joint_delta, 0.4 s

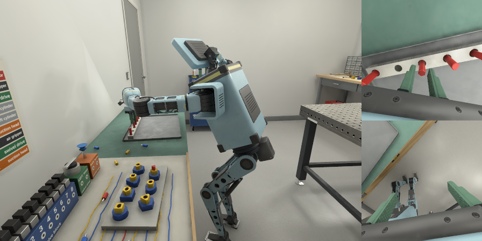R joints 160 66 -85 123 -48 115 -113, 307 -303 331, 0 0 -100, 0 -100 0, 110. L joints 112 30 -79 71 -97 96 47, 620 218 75, 0 0 -100, 12 -99 0, 27. Torso joints 398. Base. Camera -337 1185 528, 48 -81 -33, -87 -49 -4

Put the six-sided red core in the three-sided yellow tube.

L499501500501499499500473
